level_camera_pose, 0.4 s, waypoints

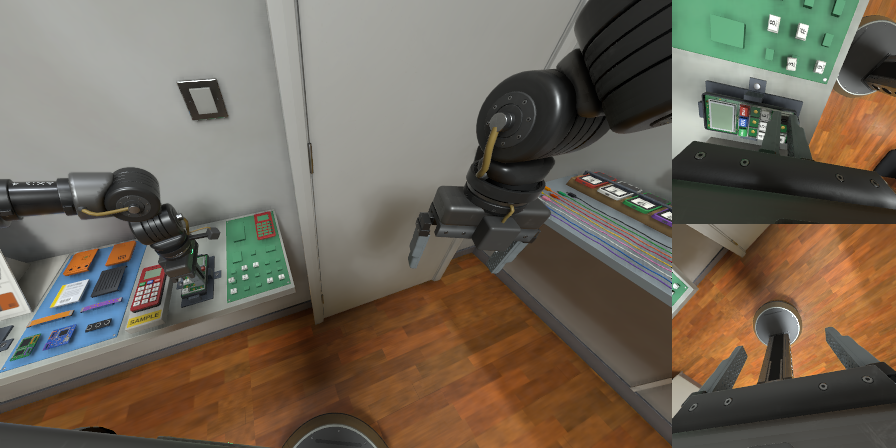R 180 276 208, 0 100 0, 100 0 -7, 110. L -375 534 343, 0 100 0, 34 0 -94, 10. Camera 596, 0 69 73, 100 0 0
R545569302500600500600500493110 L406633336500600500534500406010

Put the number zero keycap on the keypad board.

L400635332500600500535500406007
